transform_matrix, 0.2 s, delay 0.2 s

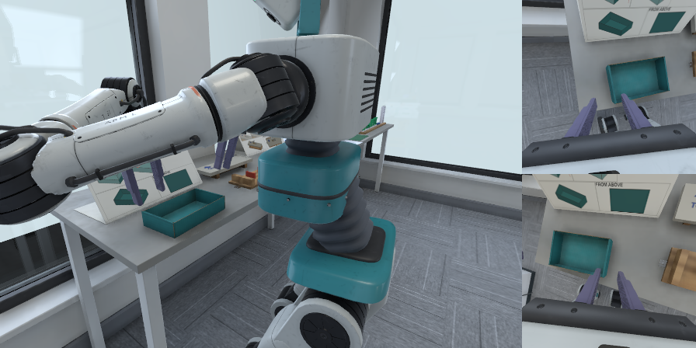R 394 -127 143, 17 22 -96, -2 -97 -22, 40. L 414 163 143, 13 -24 -96, -10 -97 23, 59. Base. Camera -146 607 415, 44 -84 -32, -88 -47 0
right matrix: 0.986 -0.021 0.168 0.394 -0.058 -0.974 0.218 -0.127 0.159 -0.225 -0.961 0.143; gripper: 0.040
left matrix: 0.986 -0.102 0.134 0.414 -0.068 -0.969 -0.239 0.163 0.154 0.227 -0.962 0.143; gripper: 0.059
base: 0.000 0.000 0.000

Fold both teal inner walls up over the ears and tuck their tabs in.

right matrix: 0.976 -0.009 0.219 0.379 -0.066 -0.965 0.253 -0.150 0.209 -0.261 -0.943 0.164; gripper: 0.102
left matrix: 0.976 -0.121 0.182 0.402 -0.067 -0.958 -0.279 0.187 0.208 0.260 -0.943 0.164; gripper: 0.128
